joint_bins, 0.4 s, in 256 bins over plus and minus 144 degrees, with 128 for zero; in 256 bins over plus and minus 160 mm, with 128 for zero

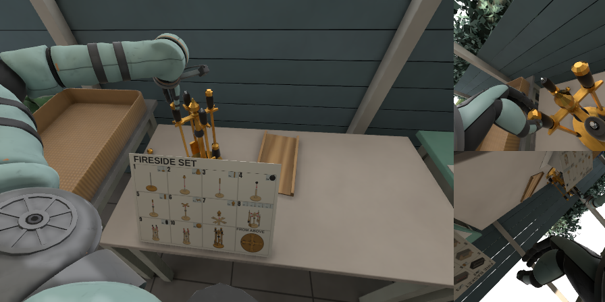R joints -19 65 9 113 -20 13 -14, 460 -438 317, 97 -26 -2, 26 96 -5, 16, tips 13 25 105, 20 54 105, 6 53 105. L joints 63 92 -60 110 95 -108 135, 461 468 335, 0 0 -100, -43 -90 0, 16, tips 14 -25 104, 20 -53 106, 6 -54 105. Torso joints 289. Base. Head 32 44. Camera 102 43 700, 56 38 -74, 53 -85 -4

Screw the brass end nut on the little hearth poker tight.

128 128 128 128 128 128 128 50 128 128 128 128 128 128 128 128 128 118 138 132 128 124 168 73 5 127 129 127 128 128 128 128 128 128 128 128 128 128 128 128
